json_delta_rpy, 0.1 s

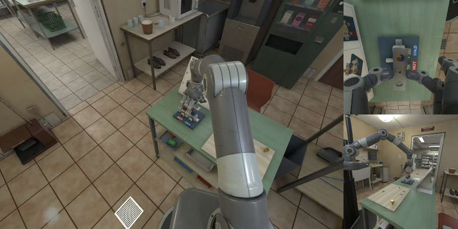R 695 210 144, -1 1 -100, -86 50 2, 24, tips 0 -26 159, 30 95 176, 0 21 161, -30 95 176. Base. Camera 14 176 878, 61 16 -78, 25 -97 0

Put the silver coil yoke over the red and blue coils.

{"arm": {"position": {"x": 2.3, "y": 4.0, "z": -4.8}, "rotation": {"roll": 0.1, "pitch": 0.1, "yaw": 1.0}, "grip": 0.06}}
